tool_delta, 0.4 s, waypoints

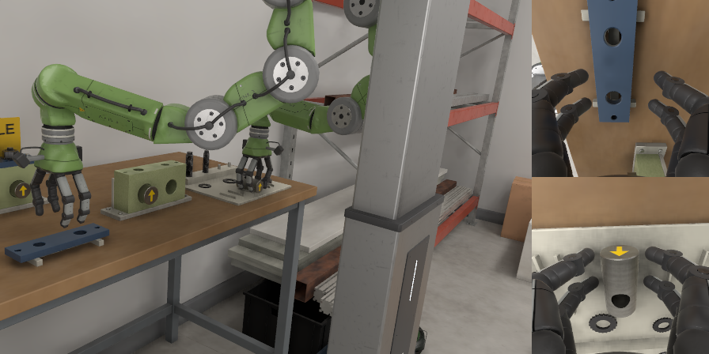R -3 404 1444, -2 100 -4, -56 -5 -82, 53, tips 18 -35 146, 18 34 146, -18 35 146, -18 -35 147. L -391 358 943, 0 100 0, -82 0 57, 70, tips 18 44 147, 18 -42 147, -18 -42 147, -18 43 147. Base. Camera 426, 2 25 97, 100 -9 0

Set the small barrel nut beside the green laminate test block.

R500500500500500500479t500511500i500488500m500488500r500512500 L500500500500500500501t500500500i500500500m500500500r500500500 B500500500
